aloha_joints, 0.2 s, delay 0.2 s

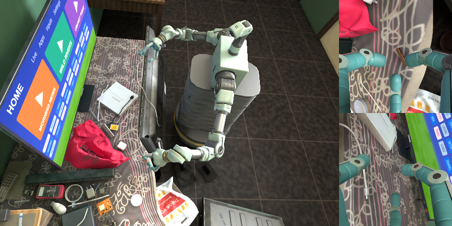R joints 52 32 -41 115 -135 58 -130, 574 -13 133, 55 80 -26, 79 -38 49, 64, tips 0 -51 147, 16 10 147, -44 25 147. L joints -3 64 43 89 104 -105 74, 421 668 43, 64 0 -77, -39 -87 -32, 31, tips 0 24 133, 20 -12 133, -20 -11 133. Torso joints 163. Camera 372 998 1180, -2 -50 -87, -98 -14 11
[-0.048, 1.112, 0.742, 1.551, 1.818, -1.825, 1.299, 0.22, 0.000, 0.024, 0.133, 0.020, -0.012, 0.133, -0.020, -0.011, 0.133, 0.903, 0.566, -0.709, 2.003, -2.358, 1.011, -2.268, 0.45, 0.000, -0.051, 0.147, 0.016, 0.010, 0.147, -0.044, 0.025, 0.147, 0.163]

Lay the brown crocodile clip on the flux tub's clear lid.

[0.009, 1.082, 0.645, 1.516, 1.739, -1.745, 1.254, 0.22, 0.000, 0.024, 0.133, 0.021, -0.012, 0.133, -0.020, -0.012, 0.133, 0.903, 0.566, -0.708, 2.004, -2.358, 1.011, -2.268, 0.45, 0.000, -0.051, 0.147, 0.016, 0.009, 0.147, -0.044, 0.026, 0.147, 0.163]
